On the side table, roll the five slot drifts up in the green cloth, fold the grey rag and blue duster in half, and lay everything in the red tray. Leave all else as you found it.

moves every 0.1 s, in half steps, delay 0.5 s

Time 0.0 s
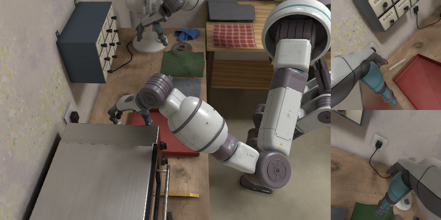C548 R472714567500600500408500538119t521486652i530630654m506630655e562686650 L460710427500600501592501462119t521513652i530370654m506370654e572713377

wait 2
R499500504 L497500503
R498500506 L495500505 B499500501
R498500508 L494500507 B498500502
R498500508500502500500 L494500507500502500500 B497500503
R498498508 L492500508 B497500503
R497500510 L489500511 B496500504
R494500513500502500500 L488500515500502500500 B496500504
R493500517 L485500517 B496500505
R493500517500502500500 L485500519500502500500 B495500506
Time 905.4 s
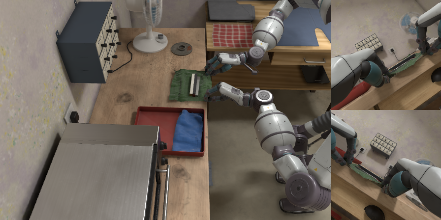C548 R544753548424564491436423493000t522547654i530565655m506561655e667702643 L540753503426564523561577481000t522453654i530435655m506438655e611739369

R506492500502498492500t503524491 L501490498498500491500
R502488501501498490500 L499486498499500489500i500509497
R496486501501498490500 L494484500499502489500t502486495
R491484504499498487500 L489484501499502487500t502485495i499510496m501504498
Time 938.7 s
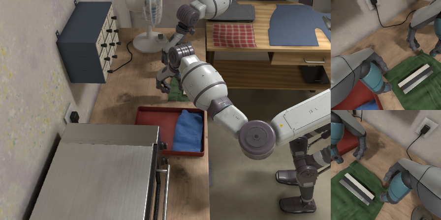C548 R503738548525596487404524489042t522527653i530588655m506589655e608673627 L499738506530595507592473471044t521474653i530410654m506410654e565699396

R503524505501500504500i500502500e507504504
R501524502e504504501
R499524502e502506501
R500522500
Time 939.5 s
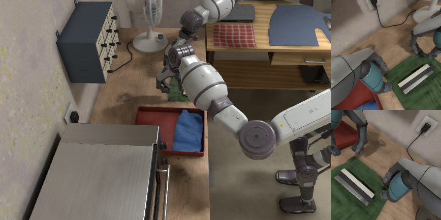C548 R504746549519597487402517488029t522533653i530583654m506584655e611676629 L499738506530595507592473471044t521474653i530410654m506410654e565699396

hold
hold
R496500501500500494500
R489496501499500489500
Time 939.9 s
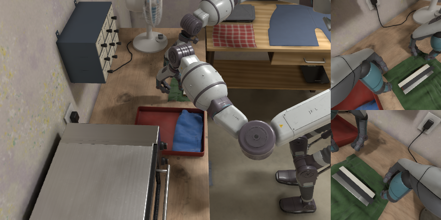C548 R504750549519597487402517488030t522533653i530583654m506584655e611677629 L499738506530595507592473471044t521474653i530410654m506410654e565699396

R485494502500500485500
R485492502502500486500
R485494502501500488500
R485498502503500490500
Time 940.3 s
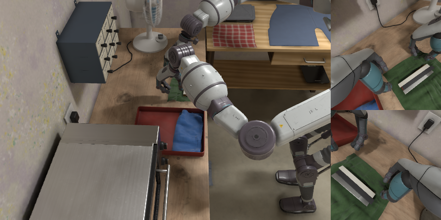C548 R504751549520597487403519488029t522533653i530583654m506583654e610677628 L499738506530595507592473471044t521474653i530410654m506410654e565699396

R485504500503500490500 L500500500
R485504500503500490500
R490502499
hold
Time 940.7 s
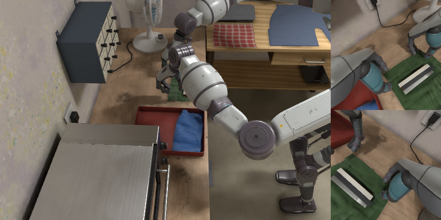C548 R501749550530595487405528488030t522533653i530583654m506583655e605677624 L499738506530595507592473471044t521474653i530410654m506410654e565699396

hold
hold
hold
hold
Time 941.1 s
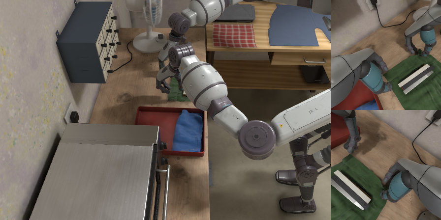C548 R499750550536593488407534488030t522533653i530583654m506583655e601677621 L498738506530595507592473471044t521474653i530410654m506410654e565699396

R505502504498500508500
R511502507498500516500
R515502512497502518500e537498533
R514502508497502518500
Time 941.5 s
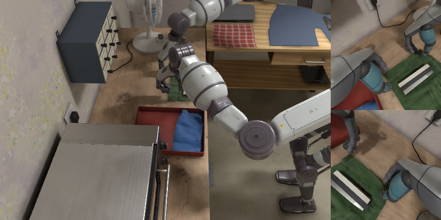C548 R499750550535593488407534488030t522533653i530583654m506583655e601677621 L499738506530595507592473471044t521474653i530410654m506410654e565699396

R513502506497500518500
R510504501497500518500
R506502500499500512500
hold
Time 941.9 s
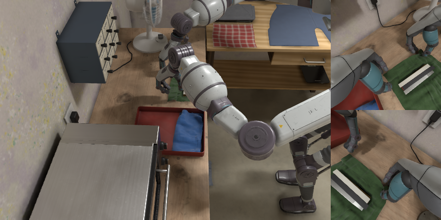C548 R500750551527595487404526488030t522533653i530583654m506583655e606677625 L499738506530595507592473471044t521474653i530410654m506410654e565699396

R500500500
hold
Rt500502500i500499500m500498500
Rt500505500i500496500m500495500
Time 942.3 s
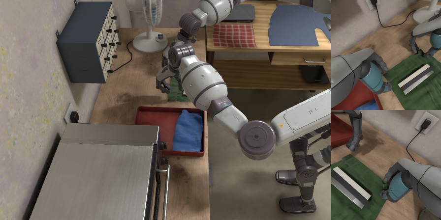C548 R502751552516598486402514489030t522533653i530583654m506583655e612678629 L499738506530595507592473471044t521474653i530410654m506410654e565699395

R502500501m500495500
Rt500504500i500496500m500495500
Rt500504500i500496500m500495500
R502500501t500504500i500496500m500495500
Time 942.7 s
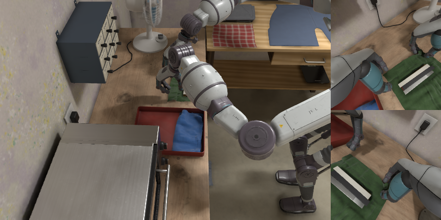C548 R502751552515598486402514489029t522533653i530583654m506583655e612678630 L499738506530595507592473471044t521474653i530410654m506410654e565699396

Rt500504500i500496500m500495500
R501500502t499504500i500496500m500495500
R502500501t499504500i500496500m500495500
R502502501t500504500i500495500m500495500
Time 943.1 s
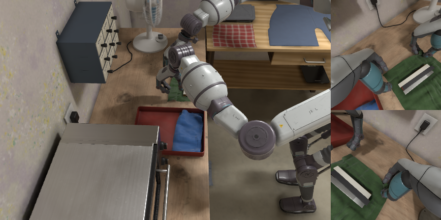C548 R502751552515598486402514489018t522539653i530578654m506576655e612678630 L499738506530595507592473471044t521474653i530410654m506410654e565699396

R502502501t500505500i500495500m500494500
Rt500505500i500495500m500494500
Rt500505500i500495500m500494500
Rt500505500i500495500
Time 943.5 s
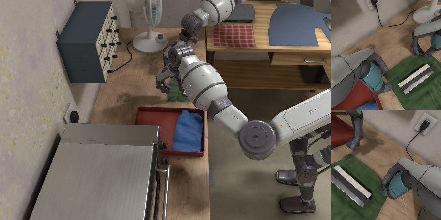C548 R502751552515598486402514489007t521544653i530573655m506570655e613678630 L499738506530595507592473471044t521474653i530410654m506410654e565699396

Rt500505500i500494500
Ri500495499m500498499
Rt501511496i499492497m500495498
Rt502520493i499487495m500493497
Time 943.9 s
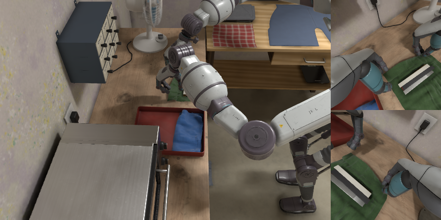C548 R503751552515598486402514489000t521549653i530567655m506563655e613678630 L499738506530595507592473471044t521474653i530410654m506410654e565699396

Rt502525490i499483493m501492495
hold
Rm501493496
hold
hold
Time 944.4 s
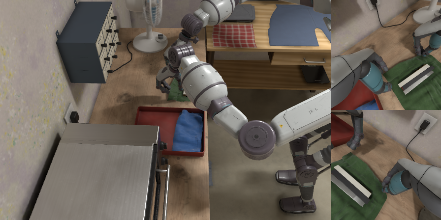C548 R503751552515598486402514489000t521550654i530566656m505561655e613678630 L499738506530595507592473471044t521474653i530410654m506410654e565699396

R502494501 L491506504500498494500
R502490501498498499500 L483510508499498489500
R502488501 L480512511497500487500
R504490501 L480512513497500487500e486486536
R504490499 L480512511497498489500
R504490499 L481510509497498489500
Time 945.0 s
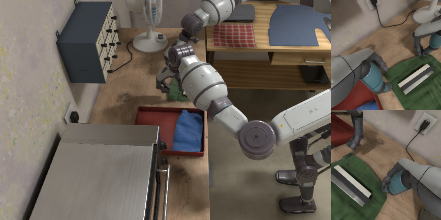C548 R503751552515598486402514489000t522551654i531565655m506561655e613678630 L499738506531595507592472471044t521474653i530410654m506410654e565699397

R504490499 L489514509498500491500
R504488501 L494514509500500494500
R506488502 L496516505497500495500
R508488500498500499500 L496518505497500495500
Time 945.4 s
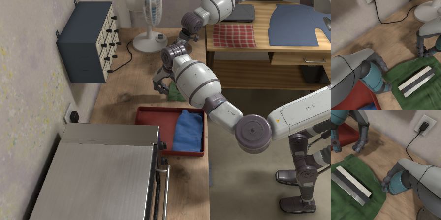C548 R503748552516598485402514487000t522551654i531565655m506561655e614677631 L495741509540591506589463473044t521474653i530410654m506410654e562697404

R506488500 L498516508499500496500
R506490500498500499500 L498516508500500494500
L499510504
hold
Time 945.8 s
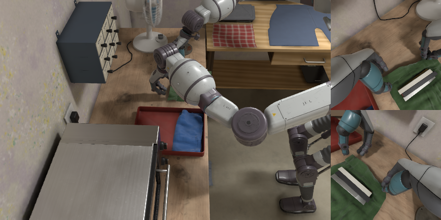C548 R504746552516598485402514488000t522551654i531566655m506561655e614676632 L493744510546589504586457474044t521474653i530410654m506410654e561697409

L500500500
R500498500
hold
hold
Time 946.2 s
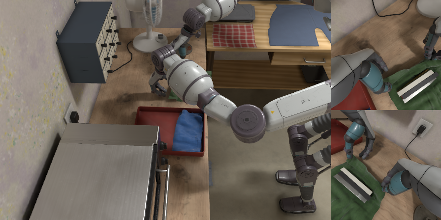C548 R506744552516597484402514487000t522551654i531566655m506561655e616675632 L492747512550587503584453474044t521474653i530410654m506410654e561698413

hold
hold
hold
hold
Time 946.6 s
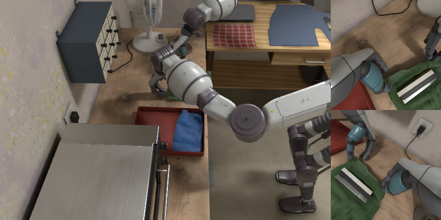C548 R506744552516597484402514487000t522551654i531565655m506561655e616675632 L492747512550587503584453474044t521474653i530410654m506410654e561698413

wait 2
L505500495
L512502493
L515502490
L515500490498500499500
L515498492
L514500494
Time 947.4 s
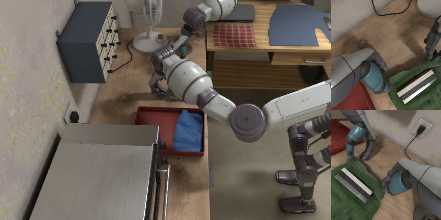C548 R506744552516597484402514487000t522551654i531565655m506561655e616675632 L493747512549587503584453474044t521474653i530410654m506410654e561698412

L514500495500500500500
L512498495
L507498496
hold
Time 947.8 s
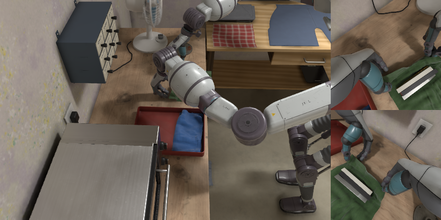C548 R506744552516597484402514487000t522551654i531565655m506561655e616675632 L496747510549587503584453474044t521474653i530410654m506410654e562699409

hold
hold
L500502500t500497500i500503500m500504500
L500502500501500502500t500495500i500505500m500505500
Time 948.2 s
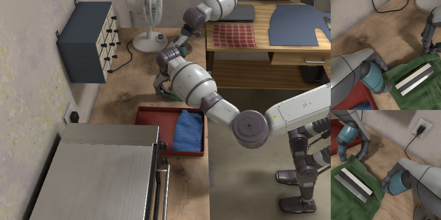C548 R506744552516597484402514487000t522551654i531565655m506561655e616675632 L498747508549587503585453474044t521474653i530410654m506410654e563700407

L500502500501500504500m500505500
L501502498501500504500t500496500i500505500m500505500
L500502500501500502500t500496500i500504500m500505500
L500502500501500502500i500505500m500505500
L500500500501500502500t500496500i500505500m500505500
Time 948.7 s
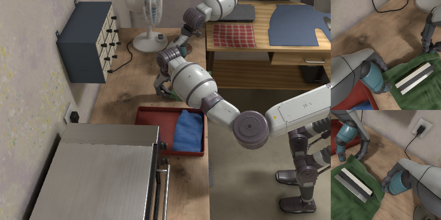C548 R506744552516597484402514487000t522551654i531565655m506561655e616675632 L498747508549587503584453474041t521473653i530412654m506412654e563700406

L500502500501500502500t500496500i500505500m500505500
L500502500501500502500t500496500i500505500m500505500
L501502498501500504500t500496500i500505500m500505500
Lt500496500i500505500m500505500
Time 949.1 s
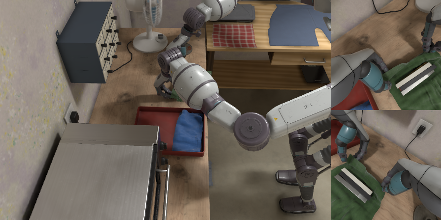C548 R506744552516597484402514487000t522551654i531565655m506561655e616675632 L498748508547588504586456474029t521467653i530418654m506418655e563701405

L500500500501500502500t500496500i500505500m500505500
Lt500496500i500505500m500505500
Lt500495500i500505500m500505500
Lt500495500i500505500m500505500
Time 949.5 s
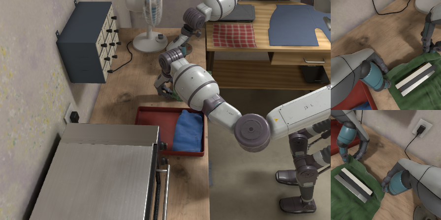C548 R506744552516597484402514487000t522551654i531565655m506561655e616675632 L498748508545589504587458474019t522463653i530424655m506424655e564701404

Lt500495500i500506500m500506500
Lt500495500i500506500m500506500
Lt499495500i500506499m500505500
Lt500494500
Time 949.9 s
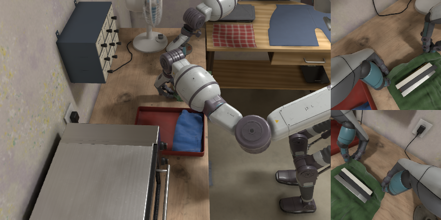C548 R506744552516597484402514487000t522551654i531565655m506561655e616675632 L498748508544590505587459473008t522458653i530430655m506431655e564701403

Lt500493500
Lt501493498i500507498m500502499
Lt502485494i499512495m500505497
Lt503477491i498518493m501507496
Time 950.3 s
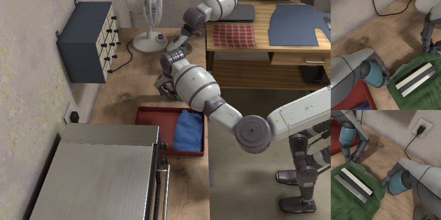C548 R506744552516597484402514487000t522551654i531565655m506561655e616675632 L498748508544590505587459473000t522453654i530435655m506438655e564701403

Lt503475490i498517493m501507496
hold
hold
hold
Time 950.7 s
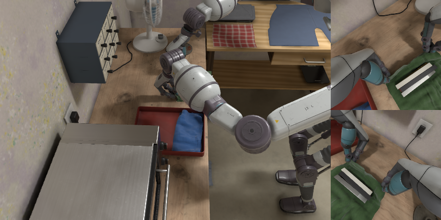C548 R506744552516597484402514487000t522551654i531565655m506561655e616675632 L498748508544590505587459473000t521452655i531436655m506439655e564701403

hold
hold
hold
hold
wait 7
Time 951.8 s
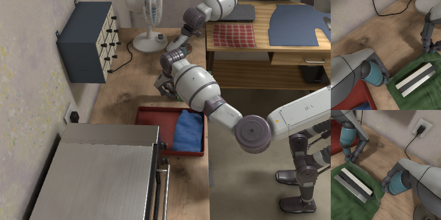C548 R506744552516597484402514487000t522551654i531565655m506561655e616675632 L498748508544590505587459473000t520452654i527437655m506440654e564701403

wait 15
R502500499 L505496497502500507500
R504498499499502502500 L511490497505500514500e509502467
R506496500498502501500 L516486496506500516500e510500463
R508494500 L518484496506500514500
R508496500499500502500 L515484498506500514500
R506498500499502502500 L515488498505500514500
R508496500497502503500 L515490498505498514500
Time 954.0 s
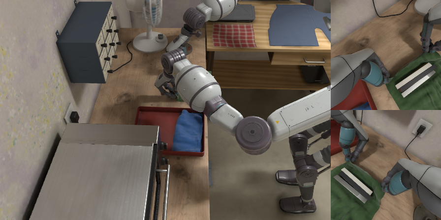C548 R506744552516597484402514487000t522551654i531565655m506561655e616675632 L499748508541591506589462473000t520452654i527437655m506440654e565702402

R511496499496502505500 L518492496506498516500
R513496499498502506500 L518494496508498517500
R513494499498504506500 L519494497506496516500
R511494499496504505500 L518494496506496514500
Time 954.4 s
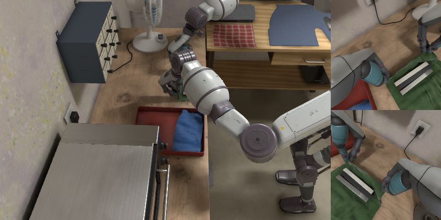C548 R507743552514597483401512489000t522551654i531565655m506561655e618675634 L502744507529595510593475471000t520452654i527437655m506440654e568703393

R511498499496504507500 L517494498506498516500
R513500499497502512500e523498515 L517500498506498516500
R516502500498502514500e527498516 L519502497506496516500
R518502501498504516500 L517502498506496516500
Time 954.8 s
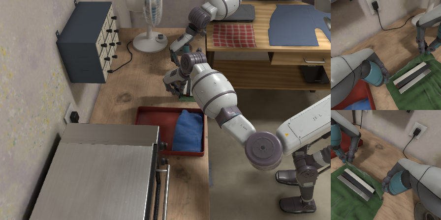C548 R510742552510598481401508490000t522551654i531565655m506561655e621675636 L505743507517597515595488473000t520452654i527437655m506440654e571706387

R517502498497504518500 L517502498506498516500
R516506500497502518500 L517506498506498516500
R517504498495502517500 L515506498506496516500e520514481
R516506500496504515500 L515508498504496516500
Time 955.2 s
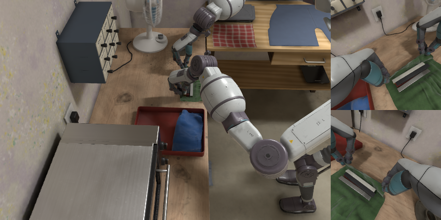C548 R512741552503598479400502492000t522551654i531565655m506561655e624675638 L508742507507598520597498474000t520452654i527437655m506440654e574708383

R515508498498504516500 L515508498504498516500
R515510500498502516500 L515512498504498516500
R515510500498502516500 L513510497504498516500
R515510498498502516500 L515512500505498514500
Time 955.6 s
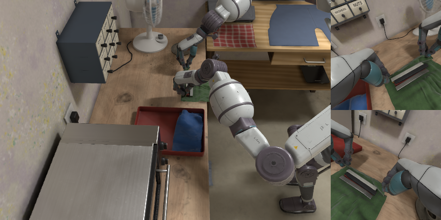C548 R515742551489597477401487495000t522551654i531565655m506561655e633677642 L511742506493597525597513477000t519452654i527437655m506440654e580713378

R513510497498502516500 L513510499505498514500
L509508498504498509500
hold
hold
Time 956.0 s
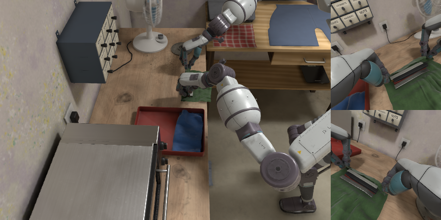C548 R518744551477594476403476497000t522551654i531565655m506561655e639681643 L513744506482594528595525479000t519452654i527437655m506440654e585717375

R500502500
hold
hold
hold
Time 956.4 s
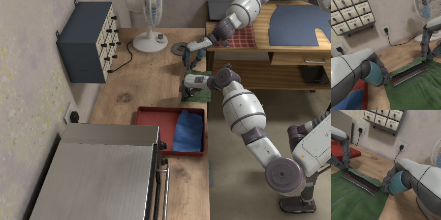C548 R519745551470592475405469499000t521551654i531565655m506561655e643683644 L515745506475592530593531481000t519452654i527437655m506440654e588720373

hold
hold
hold
hold
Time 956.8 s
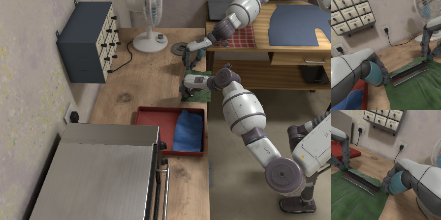C548 R519745551471592475405469499000t521551654i531565655m506561655e643683644 L515745506475592530593531481000t519452654i527437655m506440654e588720373

hold
hold
hold
hold
hold
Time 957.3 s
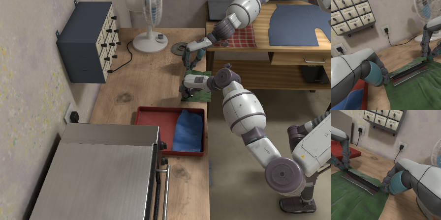C548 R519745551471592475405469499000t521551654i531565655m506561655e643683644 L515745506475592530593531481000t519452654i527437655m506440654e588720373

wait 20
R504502501499502502500 L504500501499498502500
R510502501501502504500 L508500500499498504500
R512504501500502506500 L511502499501498504500
R512502501500502506500 L511502499501498504500
R511504499501502504500 L511504499501498504500
R506502500499502504500 L508504500499498504500
R506504500499502504500 L506504500499498504500
R506504500 L506502500
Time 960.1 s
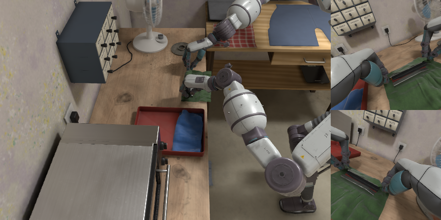C548 R520745551469592476405468499000t521551654i531565655m506561655e644684644 L516745506473592529593533482000t519452654i527438655m506440654e589722373

R506504500501502502500e503498503 L506504500501498502500
R506502500501502504500 L507504498501498502500
hold
R502500499 L502500501499500502500
